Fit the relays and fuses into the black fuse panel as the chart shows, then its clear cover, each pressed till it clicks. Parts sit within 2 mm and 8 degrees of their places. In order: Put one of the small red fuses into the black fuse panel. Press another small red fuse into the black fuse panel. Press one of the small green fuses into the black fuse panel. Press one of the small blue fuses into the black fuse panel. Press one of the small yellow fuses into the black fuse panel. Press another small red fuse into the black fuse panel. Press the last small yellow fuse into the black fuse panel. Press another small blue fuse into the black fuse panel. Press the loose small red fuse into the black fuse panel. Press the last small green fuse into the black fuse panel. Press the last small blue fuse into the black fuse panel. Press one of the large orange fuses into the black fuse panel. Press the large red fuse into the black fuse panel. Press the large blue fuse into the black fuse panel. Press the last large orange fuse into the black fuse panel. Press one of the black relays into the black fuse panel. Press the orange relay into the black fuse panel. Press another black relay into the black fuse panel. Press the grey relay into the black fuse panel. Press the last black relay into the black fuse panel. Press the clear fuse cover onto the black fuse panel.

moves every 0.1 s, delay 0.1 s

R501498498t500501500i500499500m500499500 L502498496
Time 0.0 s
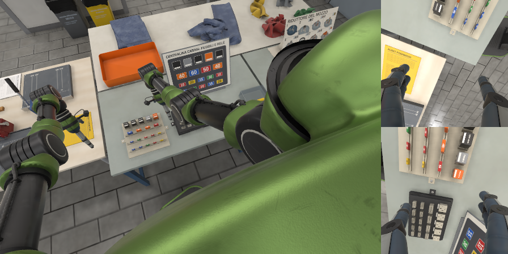C564 R462714381500600500442500581126t500425646i512574647m488574647e499628329 L372696335500600500558500419126t500575645i512426647m488426647e404607281 E464564

R499498499501498501500t500509500i500491500m500491500 L499498499502500501500
R497498501501496503500t500512500i500488500m500488500 L495498502504500503500
R494497503502492506500t500511500i500489500m500489500 L489498504508500505500
R491495505503489509500t500510499i500490499m500490499 L483498505512501508500
R489493505504485511500t500511500i500489500m500489500 L480499502515501511500
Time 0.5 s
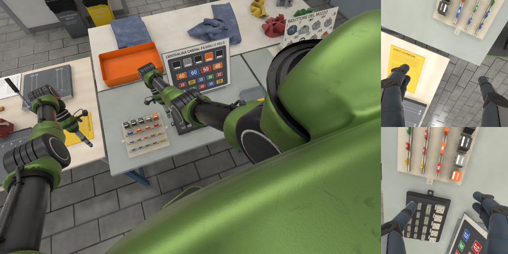C564 R460714381497600501439498579109t500436646i512562647m488562647e499628329 L370696336497600504558504419126t500575645i512426647m488426647e405609279 E464564

R488491504504483512500t500511500i500489500m500489500 L480500496517501513500
R488489502504480512500t500512500i500488500m500488500 L485505483516501513500
R490487500503479512500t500511500i500489500m500489500 L493514468513501511500
R492486498503478511500t500511500i500489500m500489500 L504523455509501508500
R494485496503477510500t500511500i500488500m500488500 L512530448505502506500
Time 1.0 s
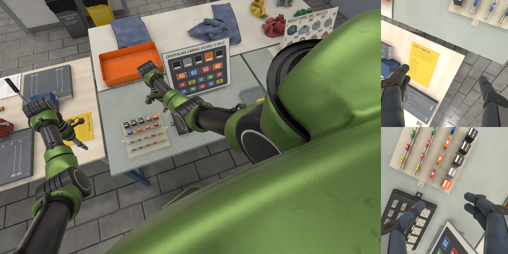C564 R455710384479598502421482559072t500455646i512544647m488544647e502633324 L362699332481595526554532422126t500575645i512426647m488426647e412631263 E464564

R496484495503477509500t500512500i500488500m500488500 L518532444
R498483493503477508500t500512500i500488500m500488500 L521532442500501503500
R499482493503477508500t500512500i500488500m500488500 L524530441499501502500
R500482492504477507500t500513500i500487500m500487500 L526527440499501502500
R501482492504476507500t500513500i500487500m500487500 L528522439499501502500
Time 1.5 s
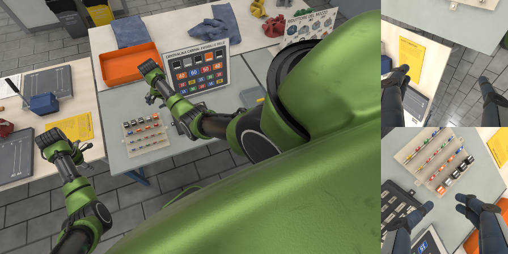C564 R452704382467594497410469529038t500472646i512527647m488527647e506638319 L369711310477593529550536422126t500575645i512426647m488426647e425647241 E464564

R503481490504476506500t500504499i500497499m500497499 L530518439499501502500
R505481490505476505500t500514495i500489497m500489497 L532514438
R506480489505476505500t500504499i500497499m500497499 L533511438499501502500
R508480489505476504500t500513496i500490497m500490497 L535507439
R510480488505476503500t500498502i500500501m500500501 L536502439498501502500
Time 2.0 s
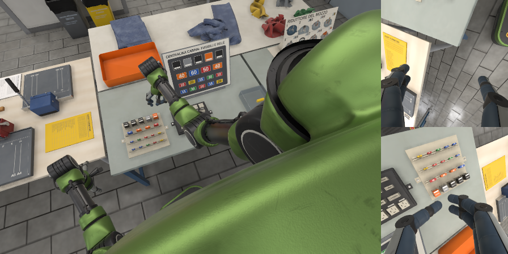C564 R453696378461592491408461495011t500487644i512515645m488515645e510643313 L381718285475593528548537421126t500575645i512426647m488426647e441654219 E464564

R512480487505476502500t500504499i500496499m500496499 L536498440
R514479486506476501500t500510496i500491497m500491497 L537494441498501502500
R516479486506476500500t500496502i500502502m500502502 L538494442498501501500
R518479486506476499500 L540497444496501499500
R519478486506476498500i500507503m500507503 L541504446495501497500
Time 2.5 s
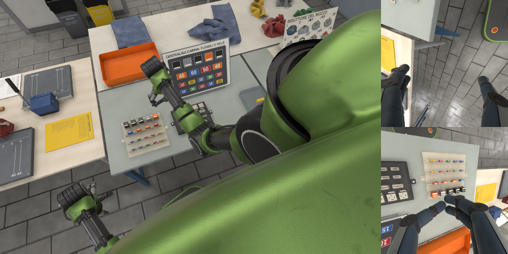C564 R458688373463592485416460462001t500491643i512510645m488510645e514647307 L396717260474593526546536419126t500575645i512426647m488426647e459653198 E464564

R521478486506476498500 L542512448493501495500
R523478486507477497500i500501500m500501500 L542518449492501493500
R525478485507477496500 L542520450491501492500
R527477484507477494500 L543520450490501492500
R528476484507477494500 L544520450490501491500
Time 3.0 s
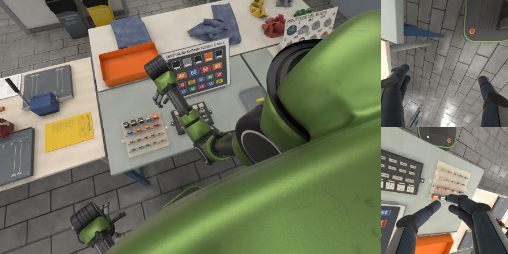C564 R467679368473595483433469433013t500485646i512514647m488514647e519650301 L413723239482597517547524415126t500575645i512426647m488426647e473647185 E464564

R529476485507478493500 L544519452490500491500
R528477486506480493500 L541517456491500492500
R525481489506483493500 L535514463492500493500
R520485491504487494500 L528511471494501494500
R514490494503491496500 L519507481496501496500
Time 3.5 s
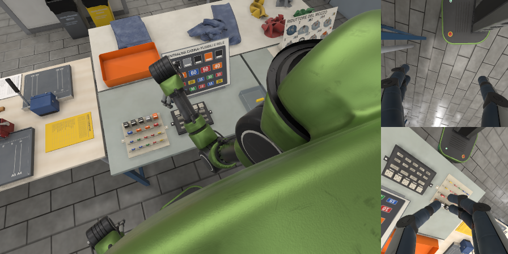C564 R479670363487598486453481414013t500485646i512514647m488514647e523652295 L429730221493600505549508413126t500575645i512426647m488426647e481642178 E464564

R508494496 L511504489
L504502495499500499500
hold
L500500500
hold
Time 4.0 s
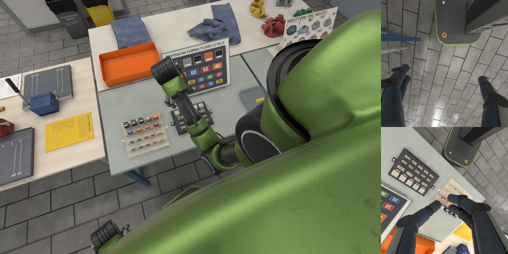C564 R481668361490599487458484411013t500485646i512514647m488514647e524653293 L433732217496600502548504413126t500575645i512426647m488426647e484640177 E464564

hold
R500499499
hold
hold
R500499498
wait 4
R501503499e500504500 L500503499e500504500
R501509499e500510500 L500510499e500510500
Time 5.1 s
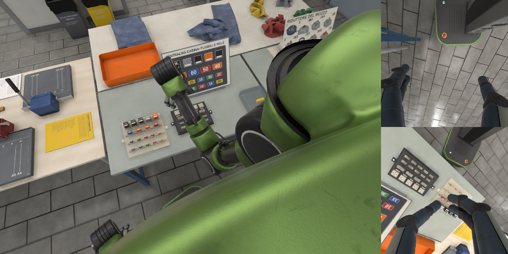C564 R481668361490599487458484411013t500485646i512514647m488514647e524653293 L433732217496600502548504413126t500575645i512426647m488426647e483640177 E464564

R501517499e500518500 L500518499e500518500
R500525499e501524499 L500525500e499524501
R500531500e502527498 L501531500e498528501
R500533500e502528498 L501533500e498529501
R500530500e501528499 L501531499e499528501
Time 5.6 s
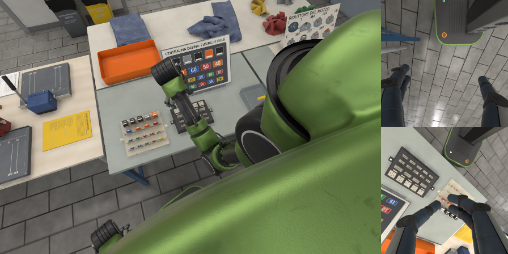C564 R481669361490599487458484411013t500485646i512514647m488514647e525653292 L433733217496600502548504413126t500575645i512426647m488426647e483640177 E464564

R500528499e501528499 L500528499e500528501
R501526499e500528500 L500527499e500527500
R501527499e500528500 L500527499e500528500
R501526499e500528500 L501527499e500528500
R500526499e500528500 L501526499e500528500
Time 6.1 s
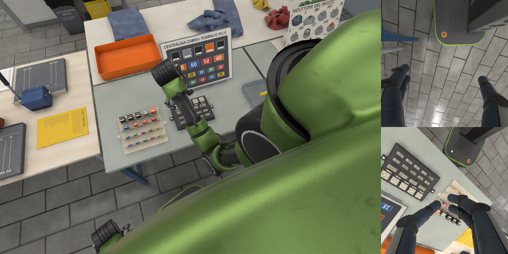C564 R481670361490599487458484411013t500485646i512514647m488514647e525653292 L433734217496600502548504413126t500575645i512426647m488426647e483641177 E464564

R500527499e500528500 L501527499e500528500
R500527499e500528500 L500527499e500528500
R500527500e500528500 L500527499e500528500
R501527500e500528500 L500527500e500528500
R501524500e499527501 L501525500e500527499
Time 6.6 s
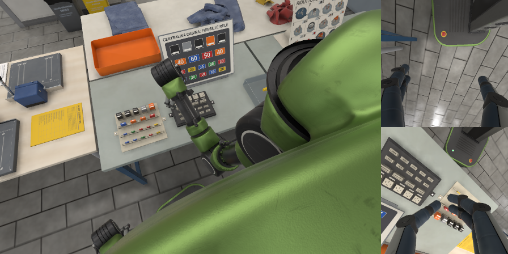C564 R481669361490599487458484411013t500485646i512514647m488514647e525653292 L433733217496600502548504413126t500575645i512426647m488426647e483641177 E464564

R501519499e498526502 L501520500e501525498
R500511499e498518502 L501512499e501517499
hold
hold
hold
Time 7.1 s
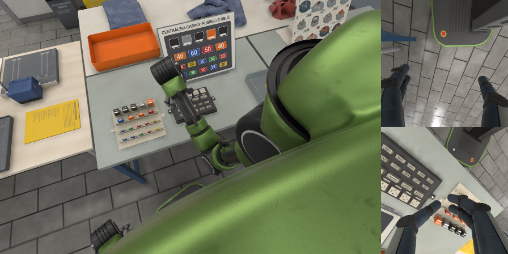C564 R481667361490599487458484411013t500485646i512514647m488514647e524653293 L433731217496600502548504413126t500575645i512426647m488426647e483640177 E464564

hold
E511494
E534482
E556470
E563467
E548475
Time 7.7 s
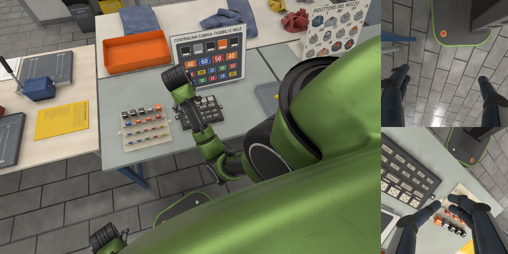C561 R494668361489599488449484416013t500485646i512514647m488514647e530653289 L432732223496600502539504408126t500575645i512426647m488426647e477641178 E470561

hold
hold
hold
hold
hold
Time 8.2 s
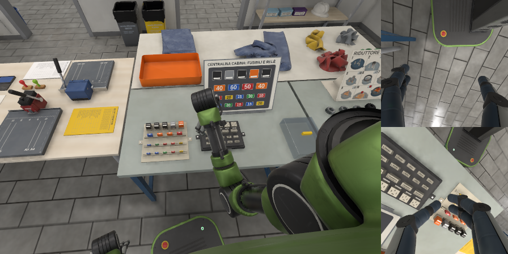C556 R516670359487599490435484425013t500485646i512514647m488514647e539655282 L431734233496600503523504403126t500575645i512426647m488426647e468643181 E479556

hold
R497502499
R492504500
R485509501
R478512502
R471517503
R464521504
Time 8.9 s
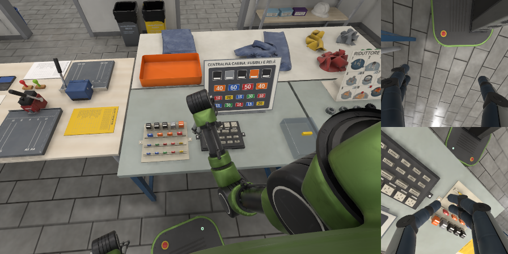C556 R512672359487599490435484425013t500485646i512514647m488514647e538655282 L431734233496600503523504403126t500575645i512426647m488426647e468642181 E479556

R456526504
R451529505
R447530505
R447531505
R449532505
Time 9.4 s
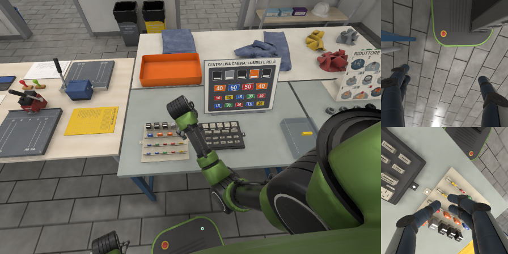C556 R492684362487599490435484425013t500485646i512514647m488514647e533654285 L431734233496600503523504403126t500575645i512426647m488426647e468642181 E479556

R454535504
R466537503
R478537502501500501500
R490533500
R496527499
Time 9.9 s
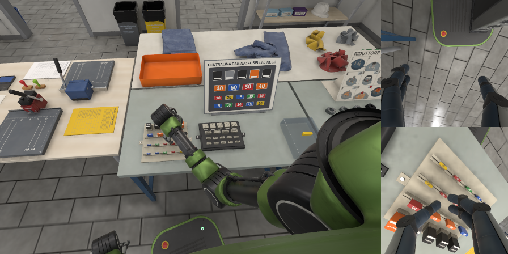C556 R477698364487599490435484425013t500485646i512514647m488514647e526651289 L431734233496600503523504403126t500575645i512426647m488426647e469642181 E479556

R500519499
R500512499
hold
hold
hold
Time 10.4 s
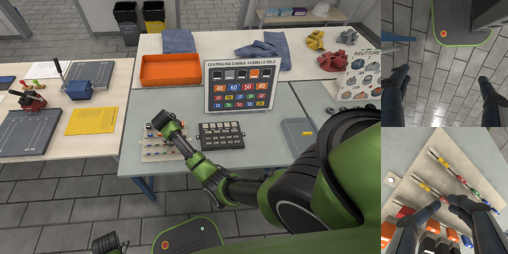C556 R476706364487599490435484425013t500485646i512514647m488514647e526651289 L431734233496600503523504403126t500575645i512426647m488426647e469642181 E479556

hold
R501499500
hold
R502499500
R502499500
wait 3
R501500499t500505500i500495500m500495500
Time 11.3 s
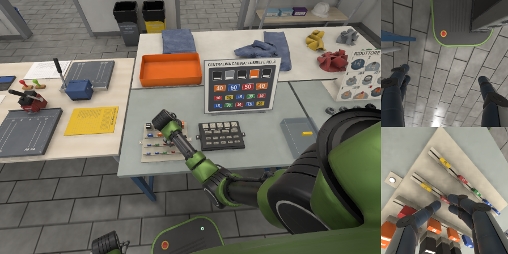C556 R476706364487599490435484425013t500485646i512514647m488514647e526651289 L431734233496600503523504403126t500575645i512426647m488426647e469642181 E479556

R501500498
Rt500505500i500495500m500495500
Rt500505500i500494500m500494500
Rt500505500i500494500m500494500
Rt500503499i500498499m500498499
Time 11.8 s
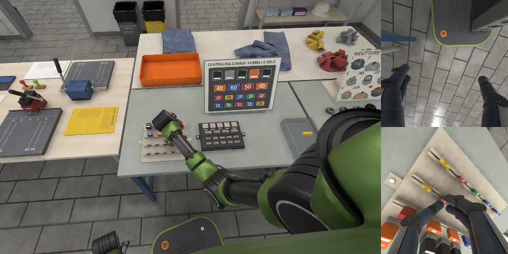C556 R476706364487599491435484425000t500491646i512509647m488508647e526651288 L431734233496600503523504403126t500575645i512426647m488426647e469642181 E479556

Rt500508496i500494497m500495497
R500499499t500513493i500489494m500492495
R500495499t500514492i500487493m500491495
R500489499i500486493m500492496
R501480500t500512494
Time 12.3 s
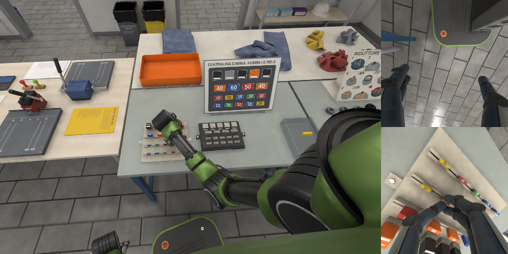C556 R476705364487599490435484425000t500495644i512508646m488502644e526651288 L431734233496600503523504403126t500575645i512426647m488426647e469642181 E479556

R505472500t500511495
R517470501499501500500
R532473502
R549482504498501500500
R561490506498501500500
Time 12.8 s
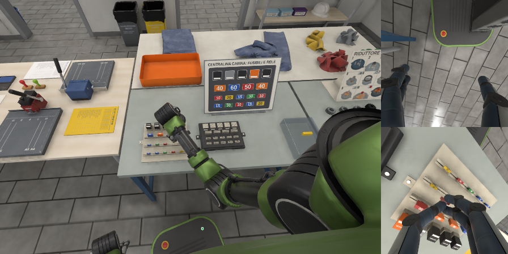C556 R482695364486599490435484426000t500495644i512508646m488502644e528652288 L431734233496600503523504403126t500575645i512426647m488426647e469642181 E479556

R568496507498501500500
R570499506498501500500
R571500506498500499500
R571500506498500499500
R571500506498501499500
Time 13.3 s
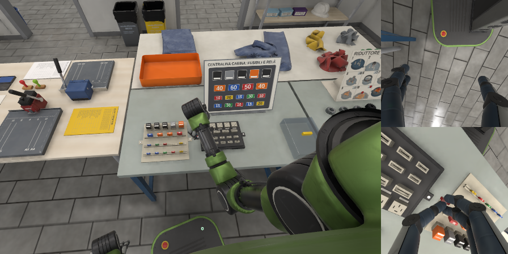C556 R507694367486598487434481427000t500495644i512508646m488502644e537654284 L431734233496600503523504403126t500575645i512426647m488426647e468642181 E479556

R570499507498501500500
R570500507498501500500
R570499507498501500500
R570499507
R568499506498501499500
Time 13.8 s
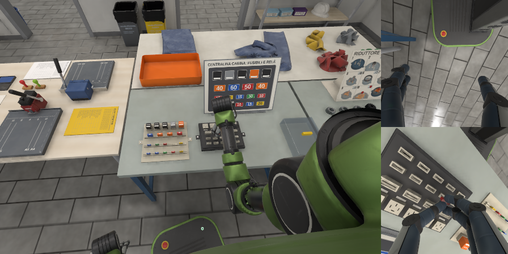C556 R538694370485598484433478429000t500495644i512508646m488502644e544655283 L431734233496600503523504403126t500575645i512426647m488426647e468642181 E479556

R561502505
R552505504498501499500
R537511503t500510495i500485493
R523515502
R511514500
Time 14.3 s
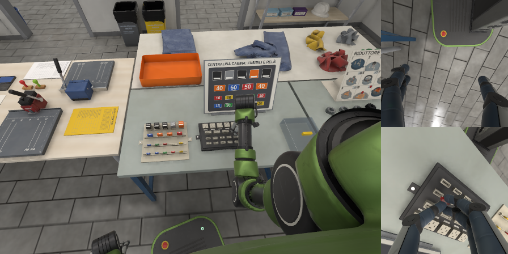C556 R560696372485597481433476430000t500495644i512508646m488502644e548654286 L431734233496600503523504403126t500575645i512426647m488426647e468642181 E479556

R504510499
R501505499
hold
hold
hold
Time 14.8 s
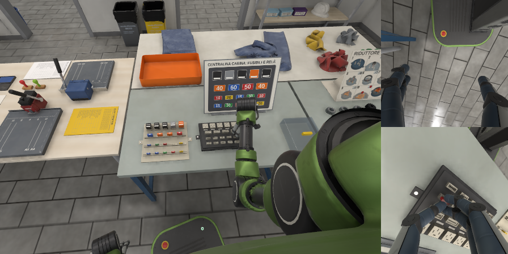C556 R562700372486597482432477430000t500495644i512508646m488502644e549654285 L431734233496600503523504403126t500575645i512426647m488426647e468642181 E479556

hold
hold
R499499498
R498499498
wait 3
R500500500500499500500t500513494i500482491m500491496
R500501500t500521488i500476487m500485492
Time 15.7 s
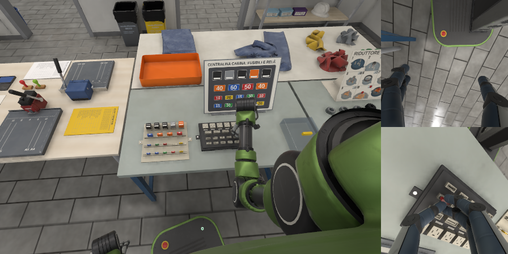C556 R562700372486597482432477430000t500495644i512508646m488502644e549655285 L431734233496600503523504403126t500575645i512426647m488426647e468642181 E479556

R499502500t500522487i500475486m500485492
R499502499
R498503499m500486492
hold
R498502500
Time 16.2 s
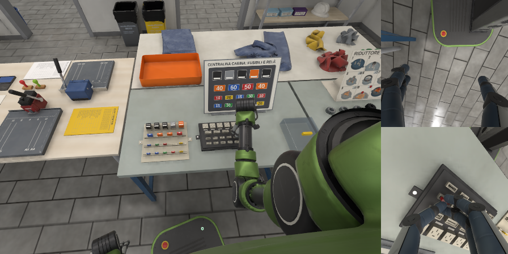C556 R562701372486597481433477429000t500496644i512507646m488500643e549655285 L431734233496600503523504403126t500575645i512426647m488426647e468642181 E479556

hold
R500500501t500521486i500485491
R501500501t500518488i500486493m500487493
hold
R502501499
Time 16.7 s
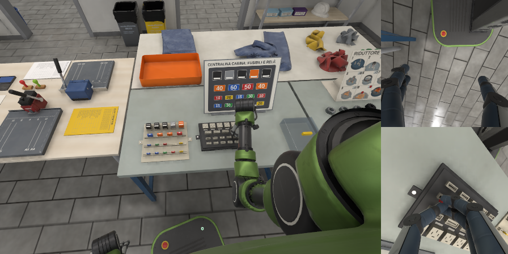C556 R561701372486597481433477430000t500498642i512502644m488500643e549654285 L431734233496600503523504403126t500575645i512426647m488426647e468642181 E479556

R501503498t500519488i500484491m500486492
R500505498
R500508498t500520487i500482490m500485492
R500511498 L500500500
R500511498500500500500
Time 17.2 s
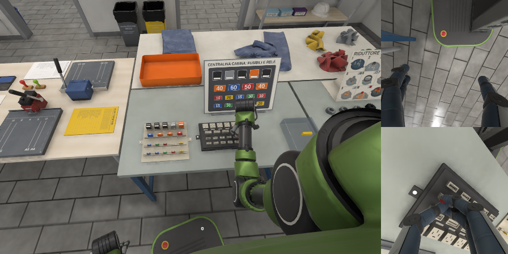C556 R562702373486597482433477429000t500499641i512504645m488500643e549654286 L431734233496600503523504403126t500575645i512426647m488426647e468643181 E479556

R499507499
R499504499
R499501499
R499500499
hold
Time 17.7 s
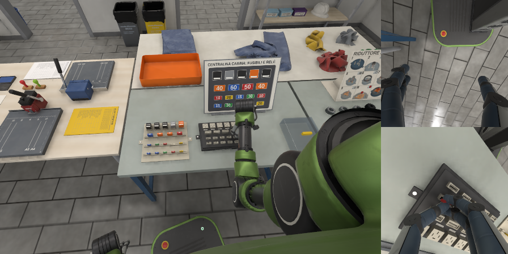C556 R562702373486597482433477429000t500500641i512506646m488500643e549655286 L431734234496600503523504403126t500575645i512426647m488426647e468643181 E479556

hold
hold
R500499500
hold
hold
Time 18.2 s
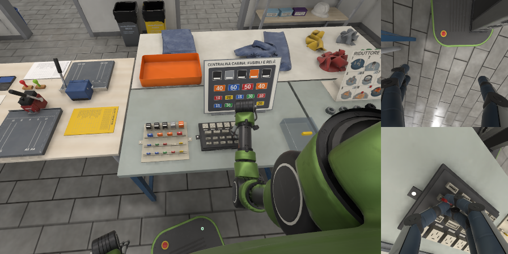C556 R562702372486597481433477429000t500501640i512508647m488500643e549655285 L431734233496600503523504403126t500575645i512426647m488426647e468643181 E479556

Rt500517489i500476486
R500499499
hold
hold
Rt500516489m500486492
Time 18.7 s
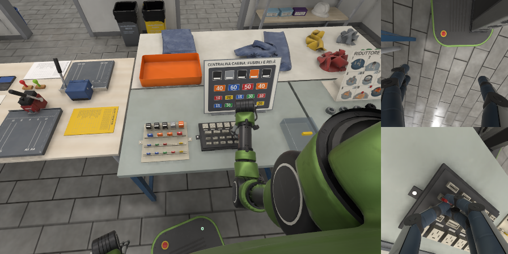C556 R562702372486597482433477429000t500501640i512508648m488500643e549655285 L431734233496600503523504403126t500575645i512426647m488426647e468643181 E479556

Rt500515489m500487493
Rt500507495i500487494m500494497
R499500500t500498500i500500501m500502501
Rt500497500i500502500m500504501
Rt500496500i500503500m500505501
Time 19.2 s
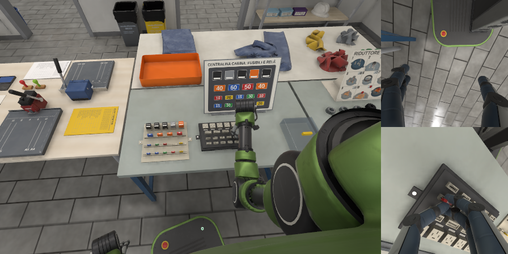C556 R562702372486597482433477429000t500500640i512509648m488501644e549655285 L431734233496600503523504403126t500575645i512426647m488426647e468643181 E479556

R500500499t500495500i500503499m500506501
R500500499t500491501i500505498m500511502
Rt500489503m500513503
Rt500490504i500502499
Rm500505502
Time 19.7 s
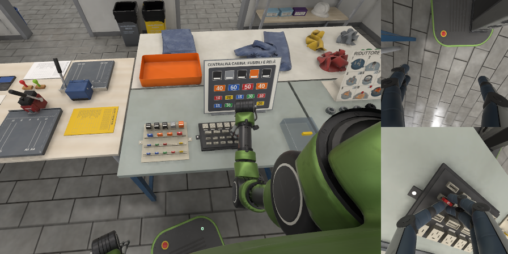C556 R561702372486597482433477429005t500490641i512515647m488510645e549655285 L431734233496600503523504403126t500575645i512426647m488426647e468643181 E479556

Rt500496502i500499500
R500498499t500498502
Rt500499501
R500497499503499500500t500500499i500497499m500497499
R500496498508497500500t500506498i500493498m500493498
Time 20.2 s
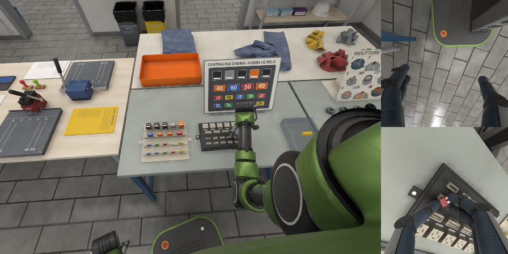C556 R562702372486597482433477429015t500483645i512515647m488516647e549655285 L431734233496600503523504403126t500575645i512426647m488426647e468643181 E479556

R499494498510497500500t500499500i500499499m500498499
R498492497t500503500i500498499m500497499
R498492498t500498502i500504501m500503501
R498494499
hold
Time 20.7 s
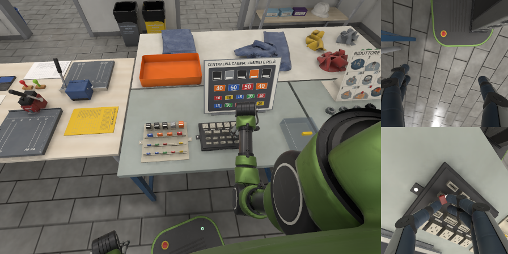C556 R561700372487599490435484426009t500486644i512512645m488512646e548656280 L431734233496600503523504403126t500575645i512426647m488426647e468643181 E479556

hold
hold
hold
R500490499
R500482499
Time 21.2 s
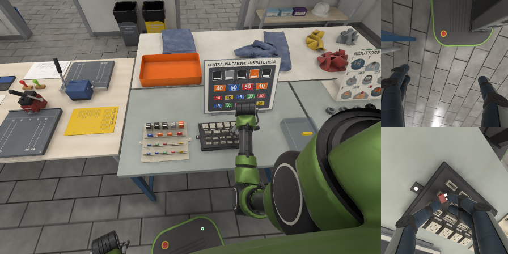C556 R561699372487599490435484426013t500484646i512514646m488514647e548656280 L431734233496600503523504403126t500575645i512426647m488426647e468643181 E479556

R498479499501504501500
R494483497500509502500
R491490496501515503500
R489494496501519504500
R489498496501522504500
